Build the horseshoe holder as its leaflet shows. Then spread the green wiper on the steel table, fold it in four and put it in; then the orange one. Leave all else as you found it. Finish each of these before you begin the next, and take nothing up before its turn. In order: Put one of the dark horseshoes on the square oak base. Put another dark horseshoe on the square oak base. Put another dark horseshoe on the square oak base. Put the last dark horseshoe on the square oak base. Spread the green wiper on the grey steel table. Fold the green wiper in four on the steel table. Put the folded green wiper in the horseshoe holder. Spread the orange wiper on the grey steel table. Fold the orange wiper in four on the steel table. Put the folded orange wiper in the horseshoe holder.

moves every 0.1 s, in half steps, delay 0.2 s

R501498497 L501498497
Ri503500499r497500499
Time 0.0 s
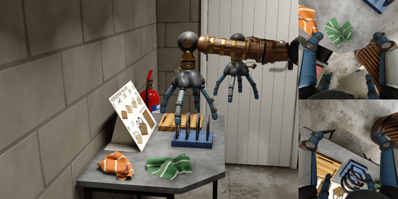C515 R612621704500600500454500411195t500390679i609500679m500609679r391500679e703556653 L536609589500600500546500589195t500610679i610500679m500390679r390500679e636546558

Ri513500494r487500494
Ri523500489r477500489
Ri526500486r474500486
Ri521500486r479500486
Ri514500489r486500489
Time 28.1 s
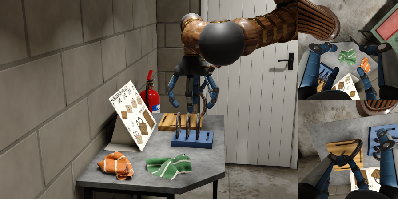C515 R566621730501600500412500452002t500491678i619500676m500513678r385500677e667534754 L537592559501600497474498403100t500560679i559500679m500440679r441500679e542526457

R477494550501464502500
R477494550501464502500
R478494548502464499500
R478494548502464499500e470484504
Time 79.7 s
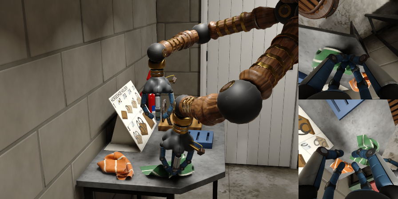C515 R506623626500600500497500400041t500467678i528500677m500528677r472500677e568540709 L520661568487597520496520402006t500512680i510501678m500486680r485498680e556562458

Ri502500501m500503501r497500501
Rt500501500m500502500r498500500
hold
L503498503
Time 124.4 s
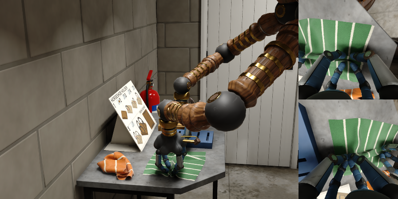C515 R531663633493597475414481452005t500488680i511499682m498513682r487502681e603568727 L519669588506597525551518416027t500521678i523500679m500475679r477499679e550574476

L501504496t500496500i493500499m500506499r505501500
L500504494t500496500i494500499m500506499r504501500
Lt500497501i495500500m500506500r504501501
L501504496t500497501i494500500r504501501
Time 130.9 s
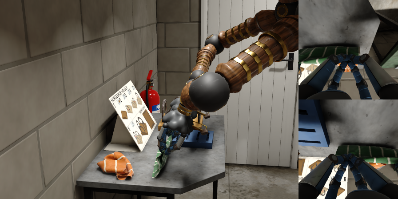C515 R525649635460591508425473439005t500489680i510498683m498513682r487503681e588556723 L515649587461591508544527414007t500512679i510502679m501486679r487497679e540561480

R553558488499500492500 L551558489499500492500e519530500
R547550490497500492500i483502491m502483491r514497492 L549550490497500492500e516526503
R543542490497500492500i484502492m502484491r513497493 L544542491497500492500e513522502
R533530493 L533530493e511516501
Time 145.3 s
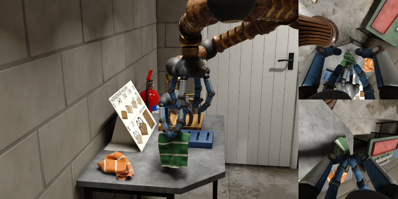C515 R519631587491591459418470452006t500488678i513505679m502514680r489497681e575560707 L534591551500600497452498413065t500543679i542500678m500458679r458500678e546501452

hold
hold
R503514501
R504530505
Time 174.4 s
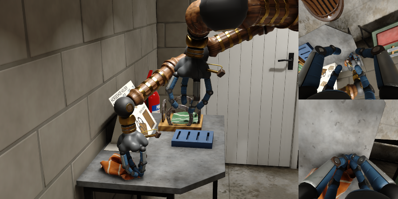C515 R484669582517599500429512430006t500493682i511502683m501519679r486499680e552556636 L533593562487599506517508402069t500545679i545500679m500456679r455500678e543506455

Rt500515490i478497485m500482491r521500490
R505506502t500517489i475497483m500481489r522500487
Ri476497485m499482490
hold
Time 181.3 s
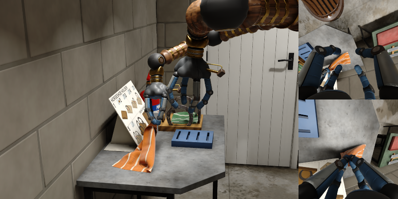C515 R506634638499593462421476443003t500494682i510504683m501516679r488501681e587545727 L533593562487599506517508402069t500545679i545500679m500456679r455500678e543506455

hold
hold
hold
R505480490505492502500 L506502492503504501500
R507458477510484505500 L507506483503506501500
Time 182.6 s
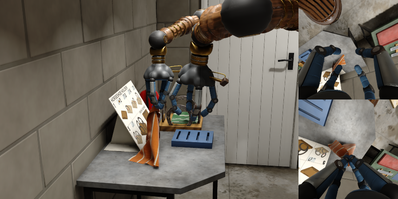C515 R508608622499599485453486413002t500494682i509504683m501516679r488500681e571522718 L536597553488599511504511401069t500545679i545500679m500456679r455500678e553508444

R505470422513464502500 L509510478501510502500
R506476424513464502500i484496492m499491496 L509508482500506500500
R506480437509470501500e460478427 L507506485500506500500
R504484456507480502500e474484448 L506506487500506500500
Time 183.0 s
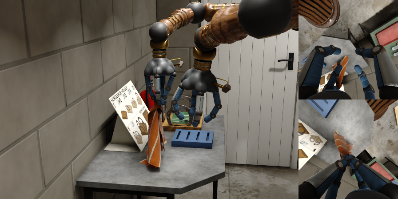C515 R509600605500600496480496402003t500494682i509504683m501516679r487500681e559513702 L537600547488598513496513401069t500545679i545500679m500456679r455500678e561508438

R506490479503490501500e486498471 L507502496
Rr514500493e497502491
L503498503501500502500
hold
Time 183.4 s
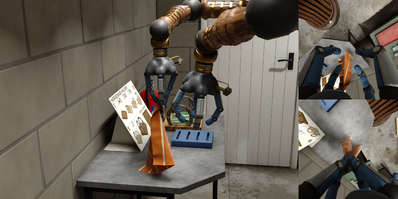C515 R510597597500600500493500400003t500493682i509504683m501516679r487500681e553510691 L538601544489598514493513401069t500545679i545500679m500456679r455500678e564508435

L502496499500500500500
hold
L503500501
hold
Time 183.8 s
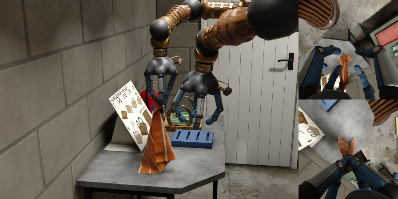C515 R510597598500600500493500400003t500493682i509504683m501516679r488500681e553510691 L538601544489598514493513401069t500545679i545500679m500456679r455500678e565509435

hold
hold
hold
hold
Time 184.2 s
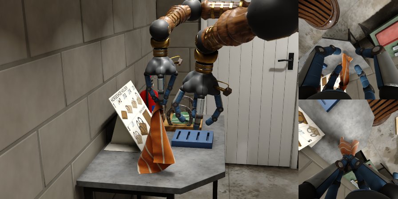C515 R510597597500600500493500400003t500493682i509504683m501516679r488500681e553510691 L538602544489598514493513401069t500545679i545500679m500456679r455500678e565509435

hold
hold
hold
hold
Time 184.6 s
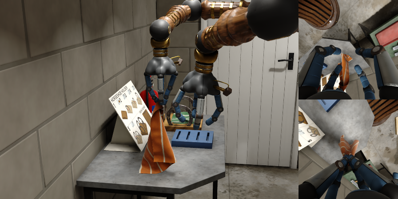C515 R510597597500600500493500400003t500493682i509504683m501516679r488500681e553510691 L538602544489598514493513401069t500545679i545500679m500456679r455500678e565509435

hold
hold
hold
hold
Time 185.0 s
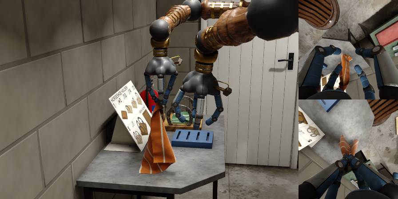C515 R510597597500600500493500400003t500493682i509504683m501516679r488500681e553510691 L538602544489598514493513401069t500545679i545500679m500456679r455500678e565509435

hold
hold
hold
hold
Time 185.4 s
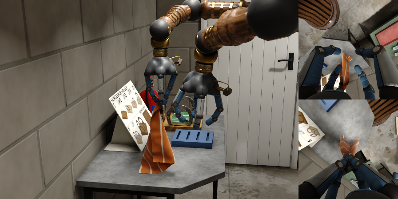C515 R510597597500600500493500400003t500494682i509504683m501516679r488500681e553510691 L538602544489598514493513401069t500545679i545500679m500456679r455500678e565509435

hold
hold
hold
hold
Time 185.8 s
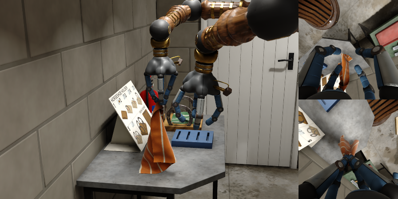C515 R510597597500600500493500400003t500494682i509504683m501516679r488500681e553510691 L538602544489598514493513401069t500545679i545500679m500456679r455500678e565509435

hold
hold
hold
hold
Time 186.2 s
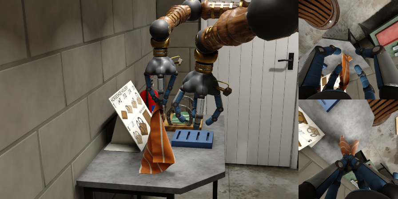C515 R510597597500600500493500400003t500494682i509504683m501516679r488500681e553510691 L538602544489598514493513401069t500545679i545500679m500456679r455500678e565509435

hold
hold
hold
hold
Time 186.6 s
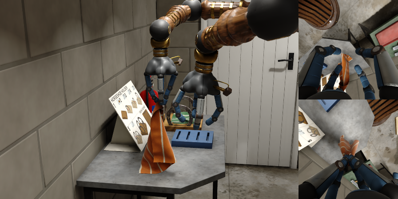C515 R510597597500600500493500400003t500494682i509504683m501516679r488500681e553510691 L538602544489598514493513401069t500545679i545500679m500456679r455500678e565509435

hold
hold
hold
R500476500501492502500 L501500508505496496500t500496500i496500500m500504500r503500500
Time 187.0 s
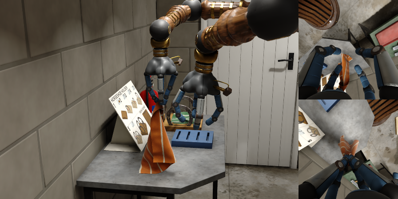C515 R510597597500600500493500400003t500494682i509504683m501516679r488500681e553510691 L538602544489598514493513401069t500545679i545500679m500456679r455500678e565509435

R498452501501482502500 L499504515508494493500t500495500i495500500m500505500r504500500
R503442503500474500500 L498506520512490492500t500495500i495500500m500505500
R510444509500468500500e507470508 L500508523514488491500t500499500i499500500m500501500r501500500
R515454514500466500500t500512494i483496492m499490495r515500492 L499508528516486490500t500496498i494500498m500506498r505500498
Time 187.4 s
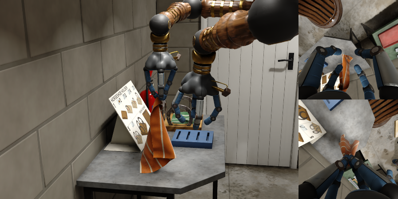C515 R509591597499600500502500400003t500494682i509504683m501516679r488500681e553507691 L538602546492598518496518402062t500541679i541500679m500459679r458500678e565511434

R520468514500466500500t500514493i481496491m499488494r517500491 L498508530518486490500t500499500i499500500m500501500r501500500
R522476516500466500500t500515492i479496489m499487492r519500489 L498510530519486487500t500498499i497500499m500503499r502500499
R525480517501466497500t500516491i477496488m499485491r520500488 L497510528519486487500t500496499i494500498m500506498r505500499
R525482519501466497500t500518491i476496487m500483490r522500487e511490520 L497510528519486487500t500501501i501500501m500499501r500500501
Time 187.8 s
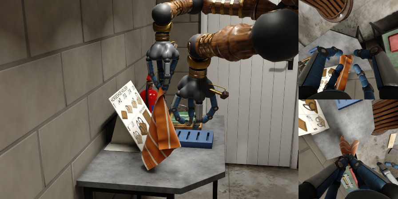C515 R512582600499600500528500404003t500494682i509504683m500516679r488500681e556502694 L537604553497596530509530405055t500538678i538500678m500463678r461500678e567520433

R530486519500466500500t500519490i474495485m500481489r524500485 L497510528517486488500t500502501m500497501
R532490521500466500500 L500510530518484490500
R533494523500466500500i474495485 L500510530518484490500
R534496524500466500500 L498510530517486488500
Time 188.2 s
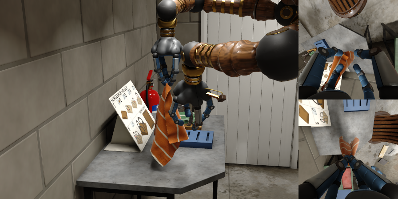C515 R518579604499600500552500415002t500494682i508505683m500516679r488500681e558500699 L536607559503591542523541411056t500538679i538500679m500463678r462500678e570530433

R534500524500466500500e515502525 L497510528519486487500e514544504
R536500524499466498500e517498524 L498510530520486489500
R536500524499466498500 L499512528518486490500
R536498524500466500500 L499512528517484488500
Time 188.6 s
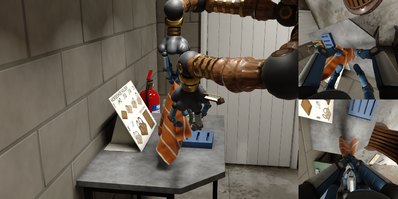C515 R525578609499600500573500432002t500494682i508505683m500516679r488500681e562500705 L535609566506583555537549421058t500539679i538500679m500461679r461500679e573540433

R536498524500466500500 L497510528517484488500
R536500524502466499500 L500510530517486488500
R536500524502466499500 L500510530520486489500
R536500524500466500500e519502523 L500512530520484489500
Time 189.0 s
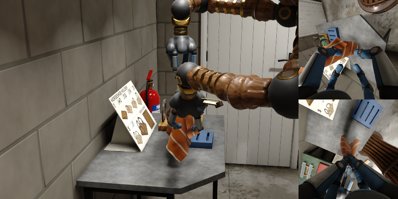C515 R532578613499600500588500453002t500494682i508505683m500516679r488500681e566501711 L534612572506575566550555433058t500539679i538500679m500461679r461500679e578551434

R536500524500466500500e522498526 L500512530517486488500
R536500524500466500500 L499510528515486489500
R534500524499468498500 L500510525516486490500
R528498520499474498500 L501506521513490494500
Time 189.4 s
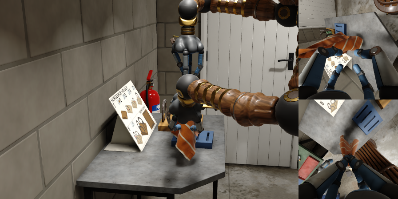C515 R540579618499600500598501478002t500494682i508505683m500516679r488500681e571501717 L533614579505564576562558447058t500539679i538500679m500461679r461500679e583563436

R520498514500482500500 L499504515509494495500
R511500507502490499500t500516491i477495487m500484491r521500487 L501502508505496496500
Rt500512494i483495492m500489495r516500492
R502498499t500511495i485495493m500491496r514500493 L503498501
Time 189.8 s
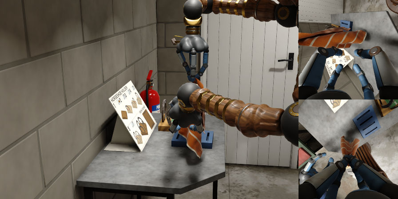C515 R544579622499600500600501496002t500494682i508505683m500516679r488500681e575502722 L532616583503557582569558457058t500539679i538500679m500461679r461500679e588571438

hold
Rm500491495
hold
hold
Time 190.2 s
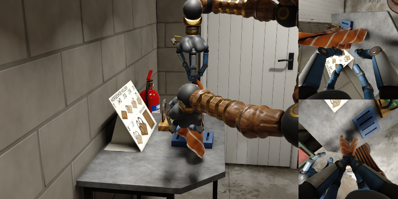C515 R544579622500600500600500497003t500493682i509504683m500516679r487500682e575502721 L532616583503557582569558457058t500539679i538500679m500461679r461500679e588572439

hold
hold
hold
hold
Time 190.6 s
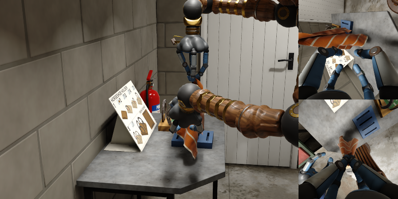C515 R544579622500600500600500496003t500493682i509504683m500516679r488500682e574502721 L532615583503557582569558457058t500539679i538500679m500461679r461500679e588572439

hold
hold
hold
hold
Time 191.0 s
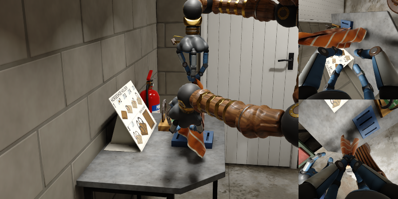C515 R544579622500600500600500496003t500493682i508504683m500516679r488500682e574502721 L532616583503557582569558457058t500539679i538500679m500461679r461500679e588572439

hold
hold
hold
hold
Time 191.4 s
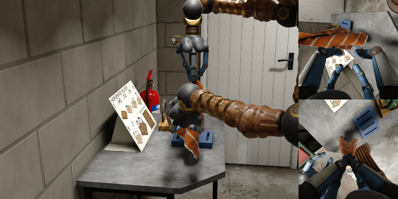C515 R544579622500600500600500496003t500493682i508504683m500516679r488500682e574502721 L532616583503557582569558457058t500539679i538500679m500461679r461500679e588572439

hold
R490498501498498501500
R472498499
R455500498500496500500e483502482
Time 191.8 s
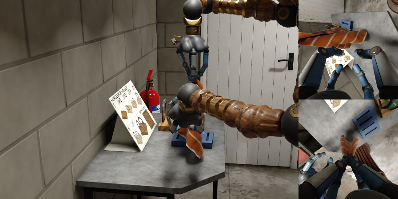C515 R544579622500600500600500497003t500493682i508504683m500516679r488500682e574502721 L532616583503557582569558457058t500539679i538500679m500461679r461500679e588572439

R446500497500494500500e480500477
R442498497501494502500t500513494i484496492m500490495r515500492e480504477
R444500498501494502500e483504482
R457498498t500512494i485495493m500491495r514500492
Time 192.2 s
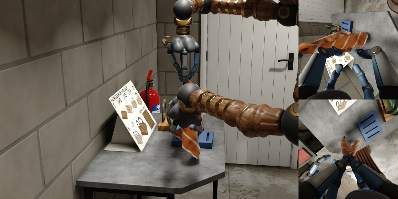C515 R533579621500600500600500500003t500493682i508504683m500516679r488500682e572503719 L532616583503557582569558457058t500539679i538500679m500461679r461500679e588571439

R470498500501496502500i485495493
R485498501
hold
hold
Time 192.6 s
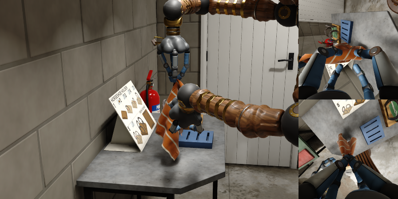C515 R524579621500600500600500504003t500494682i508505683m500516679r487500681e568503715 L532616583503557582569558457058t500539679i538500679m500461679r461500679e588571439

hold
hold
hold
hold
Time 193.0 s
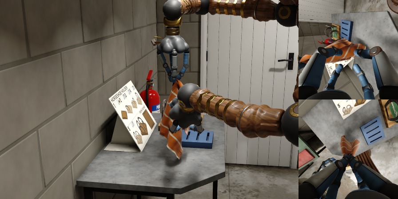C515 R524579621500600500600500504003t500494682i508505683m500516679r487500681e568503714 L533615583503557582569558457058t500539679i538500679m500461679r461500679e588571439

hold
hold
hold
hold
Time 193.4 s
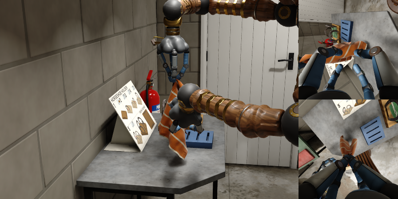C515 R524579621500600501600500504003t500494682i508505683m500516679r487500681e568503715 L532616583503557582569558457058t500539679i538500679m500461679r461500679e588571439

hold
hold
hold
hold
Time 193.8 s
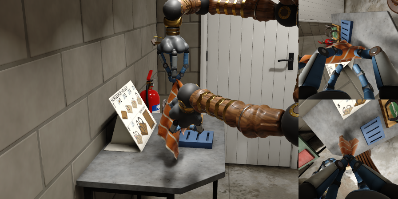C515 R524579621500600501600500504003t500494682i508505683m500516679r487500681e568503715 L532616583503557582569558457058t500539679i538500679m500461679r461500679e588571439

hold
hold
hold
hold
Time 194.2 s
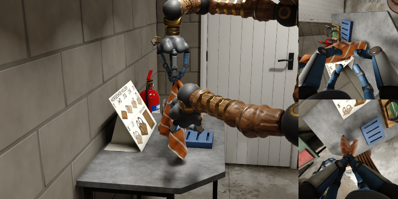C515 R524579621500600501600500504003t500494682i508505683m500516679r487500681e568503715 L532616583503557582569558457058t500539679i538500679m500461679r461500679e588571439

hold
hold
hold
hold
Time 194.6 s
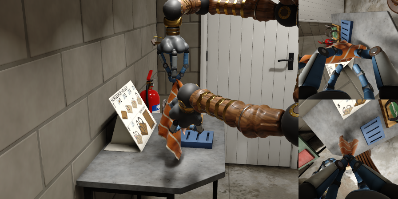C515 R524579621500600501600500504003t500494682i508505683m500516679r487500681e568503715 L532616583503557582569558457058t500539679i538500679m500461679r461500679e588571439

hold
hold
hold
hold
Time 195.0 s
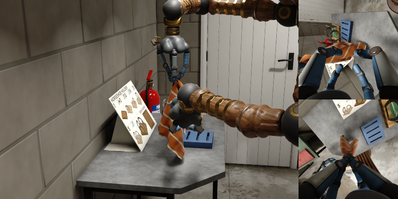C515 R524579621500600501600500504003t500494682i508505683m500516679r487500681e568503715 L532616583503557582569558457058t500539679i538500679m500461679r461500679e588571439

hold
hold
hold
hold
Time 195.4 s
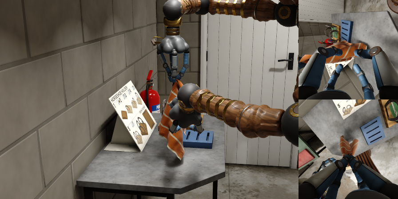C515 R524579621500600501600500504003t500494682i508505683m500516679r487500681e568503715 L532616583503557582569558457058t500539679i538500679m500461679r461500679e588571439

hold
hold
hold
hold
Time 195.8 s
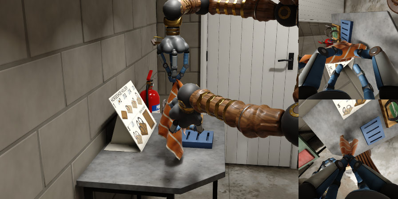C515 R524579621500600501600500504003t500494682i508505683m500516679r487500681e568503715 L532616583503557582569558457058t500539679i538500679m500461679r461500679e588571439

hold
hold
hold
hold
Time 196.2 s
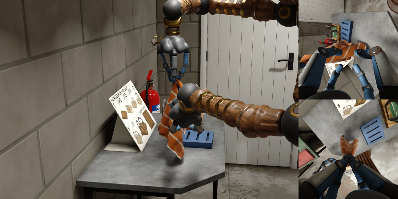C515 R524579621500600501600500504003t500494682i508505683m500516679r487500681e568503715 L532616583503557582569558457058t500539679i538500679m500461679r461500679e588571439

hold
hold
hold
hold
